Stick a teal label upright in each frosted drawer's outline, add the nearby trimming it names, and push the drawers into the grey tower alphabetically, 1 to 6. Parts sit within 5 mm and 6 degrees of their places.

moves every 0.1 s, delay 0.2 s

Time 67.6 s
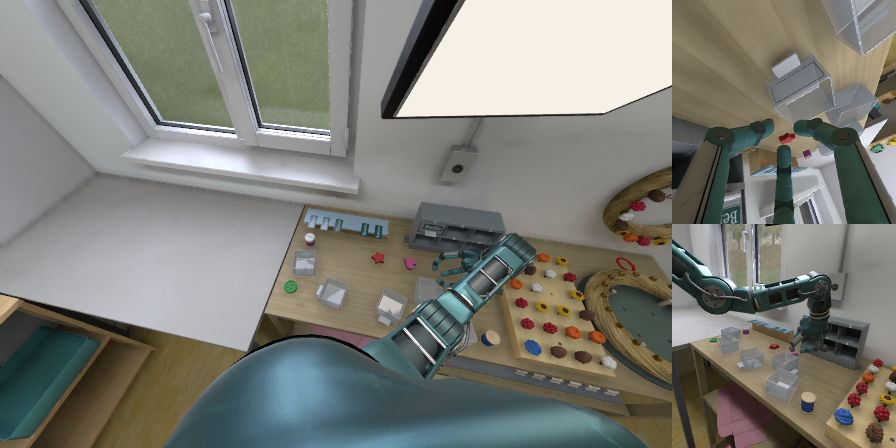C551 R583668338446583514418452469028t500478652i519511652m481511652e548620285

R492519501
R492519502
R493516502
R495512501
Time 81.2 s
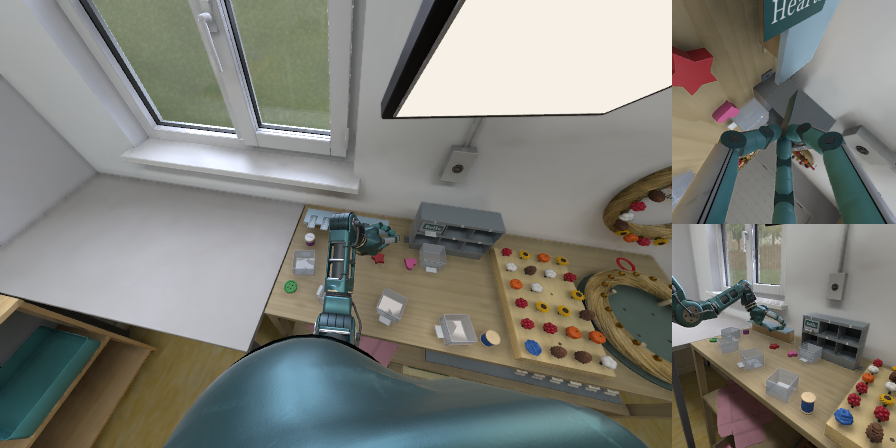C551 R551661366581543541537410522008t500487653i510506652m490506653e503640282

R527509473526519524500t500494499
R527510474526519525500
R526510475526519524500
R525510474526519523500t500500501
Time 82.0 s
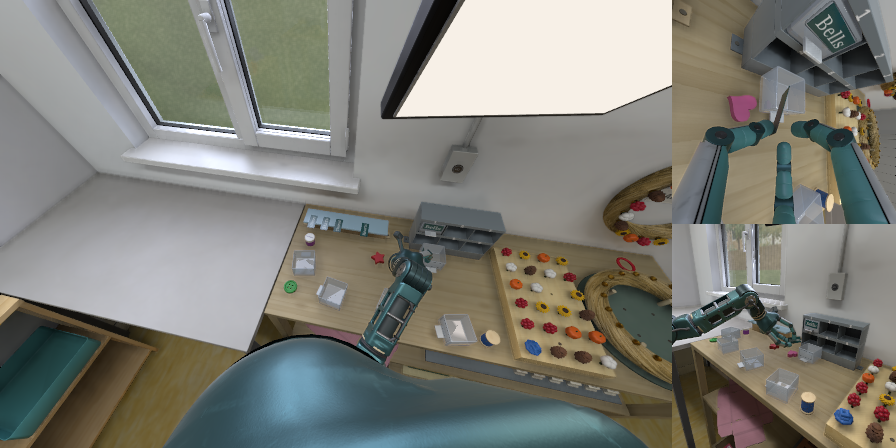C551 R572669344563566541572471436023t500478653i516509653m484509653e508647260

R517522489509507509500
R513521495503503505500t500501500
R508517502t500501500
R504513505
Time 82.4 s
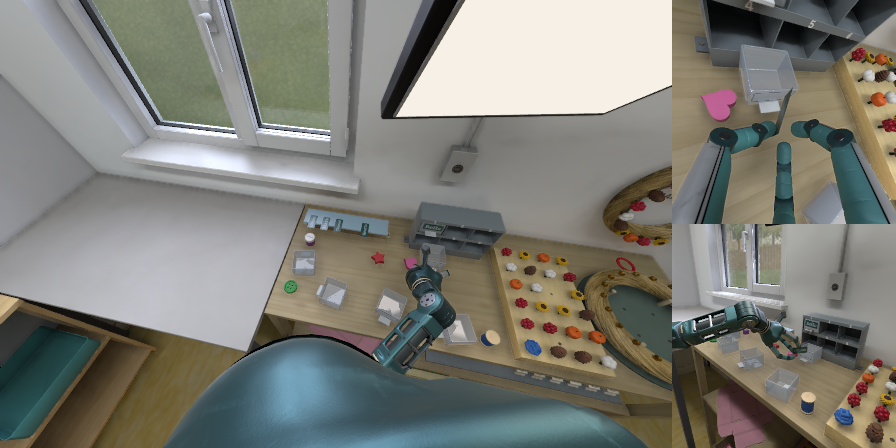C551 R580677338557569546565497424021t500480653i516509653m484509653e509647257

R501507504
hold
hold
hold
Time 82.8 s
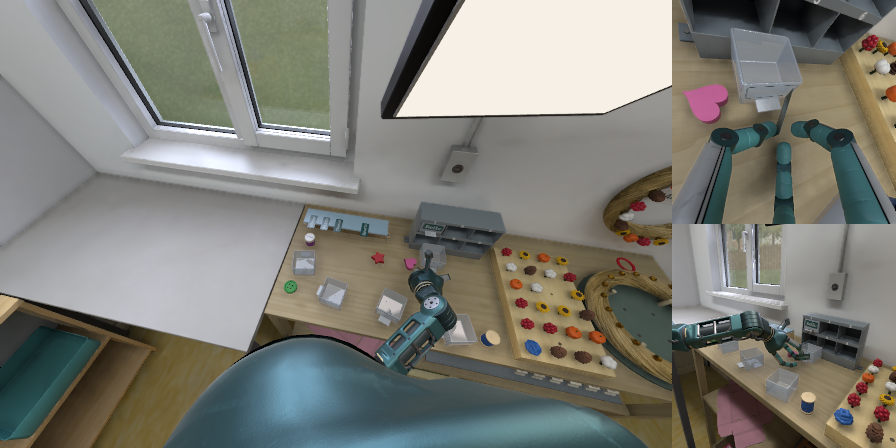C551 R582682339556569546565497424021t500481653i516509653m484509653e510647257

R498500508500497499500
R497501515501493498500
R498501516501488499500
R500501513500484500500
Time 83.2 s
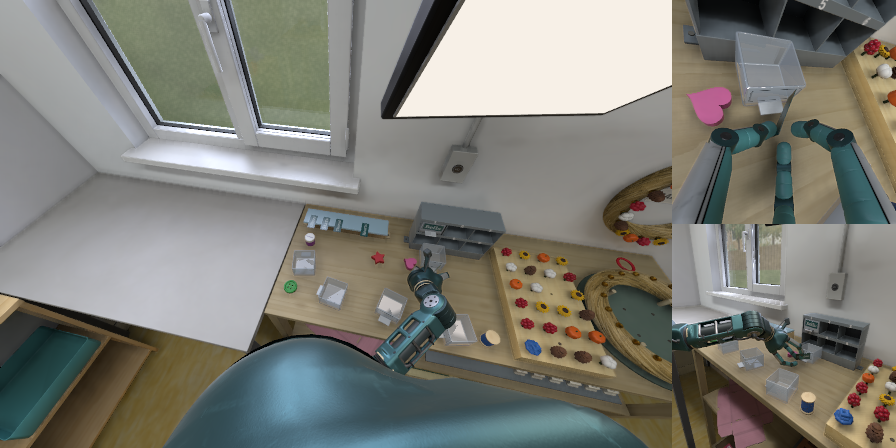C551 R582682341555568547567497426021t500481653i516509653m484509653e511647258

R502499510500483500500
R502499508500485500500
R502500506499489500500
R502500506499493500500
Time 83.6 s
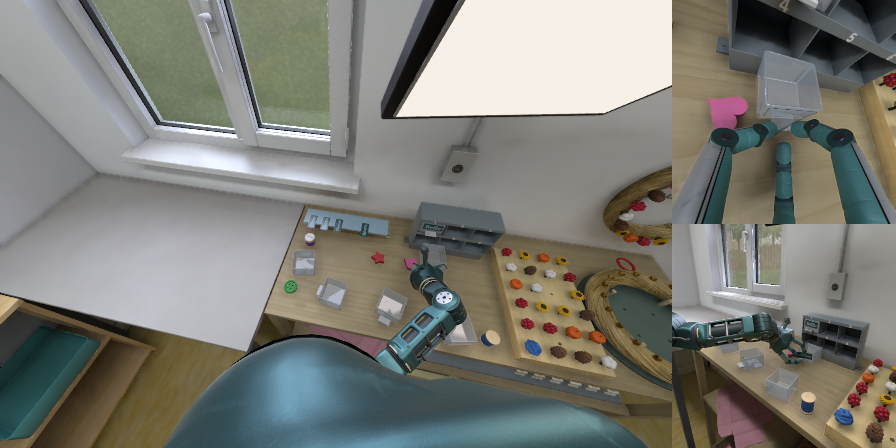C551 R581682347544568559582496443021t500481653i516509653m484509653e517645262

R502500504500496500500
R502500503500498500500t500500499
R503500503500496500500
R503500503500494500500
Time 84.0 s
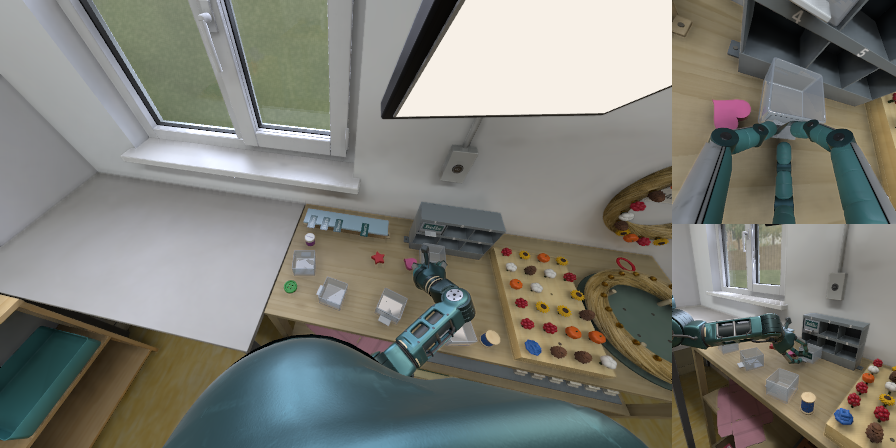C551 R582682349538568563587496451020t500481653i515509652m484509653e522643265

R503500503500492500500
R502500503499492500500i501501501m502499499
Rt500502499i500500501m504498498
R501500503500498501500
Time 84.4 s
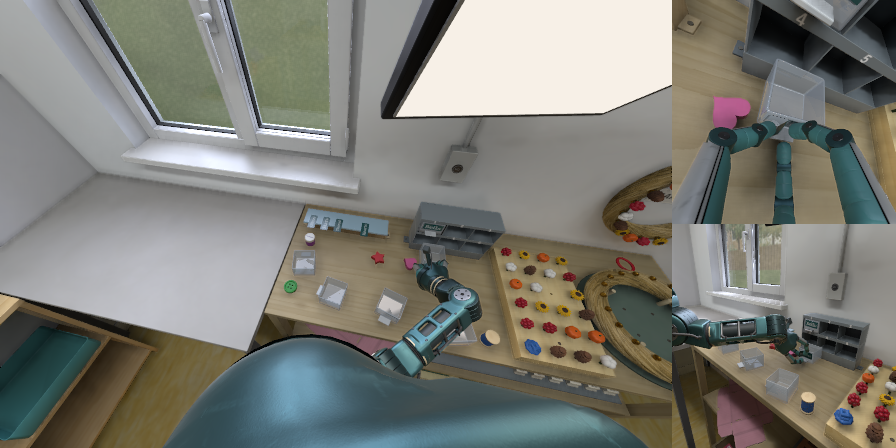C551 R583682350532568566592496460019t500480652i513507651m484509653e527641267

R500500503t500501500i501501501
hold
R500500500t500501500
Ri502501501
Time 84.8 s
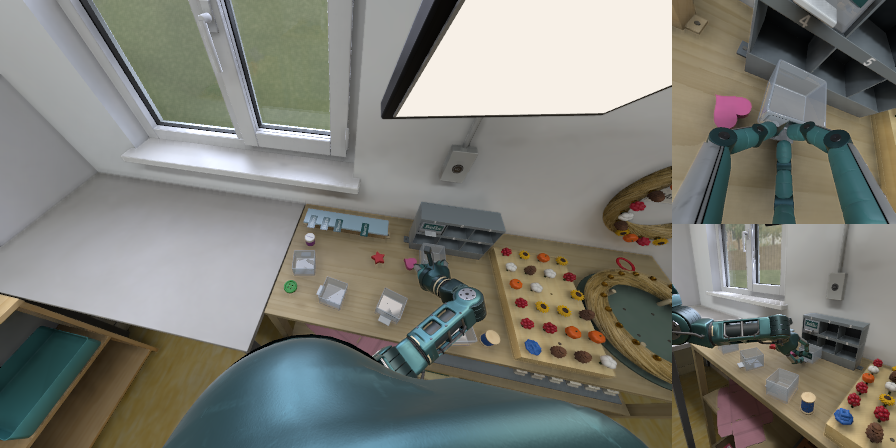C551 R583682350530569566592497462014t500481652i511506650m488507651e528640268

hold
hold
hold
R500500502500500502500
R499500503501500504500t500498500i505503501m497502501
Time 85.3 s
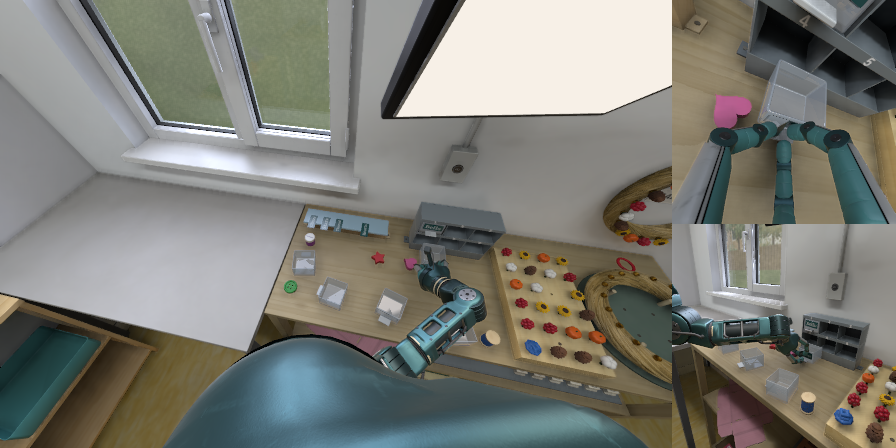C551 R583682350530568566592497462014t500481652i511506650m488507651e527640267

R500500503501500504500t500494500i510506502m492505501
R500500502501500504500t500492500i512507502m489506501
R500500502501500505500t500492501i514508504m491505501
R499500502501500504500t500492502i516509505
